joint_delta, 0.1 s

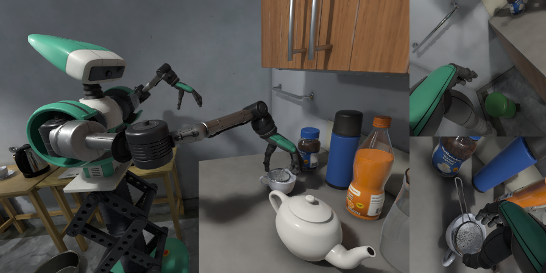R joints 92 28 -88 63 -117 71 -138, 669 -182 92, -13 -10 -99, 99 -9 -12, 68, tips 15 5 124, 21 88 125, 4 88 125, -12 89 122, -28 90 109. L joints 102 93 -66 139 -93 85 -133, 359 278 249, 0 0 -100, -100 1 0, 96, tips 15 12 123, 21 -106 124, 4 -106 125, -13 -107 122, -28 -104 102. Torso joints 295. Camera 435 -737 454, -1 93 -36, 99 -3 -12

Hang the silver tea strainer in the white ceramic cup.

R507500503500504507497501t500500500i500500500m500500500r500500500l500500500
